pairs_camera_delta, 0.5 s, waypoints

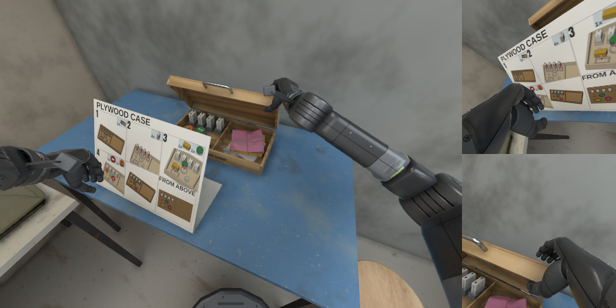R 130 -182 614, -34 8 94, 29 -94 19, 54, tips 15 12 124, 21 81 126, 4 81 125, -13 81 122, -28 83 110. L -343 73 459, 0 69 72, 8 72 -69, 16, tips 15 -31 124, 21 -62 125, 4 -63 125, -13 -63 121, -28 -65 109. Base. Head 0 42. Camera 561, 0 -69 -72

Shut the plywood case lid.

R: position x=-19 y=+50 z=-3 rotation rx=+6.7 ry=+0.4 rz=-6.4 grip=-1 thumb thumb_x=-1 thumb_y=+1 thumb_z=+0 index index_x=+0 index_y=+0 index_z=+0 middle middle_x=+0 middle_y=+0 middle_z=+0 ring ring_x=+0 ring_y=+0 ring_z=+0 little little_x=+0 little_y=+0 little_z=+0 | L: position x=+0 y=+0 z=+0 thumb thumb_x=+0 thumb_y=+1 thumb_z=+1 index index_x=+0 index_y=+0 index_z=+0 middle middle_x=+0 middle_y=+0 middle_z=+0 ring ring_x=+0 ring_y=+0 ring_z=+0 little little_x=+0 little_y=+0 little_z=+0
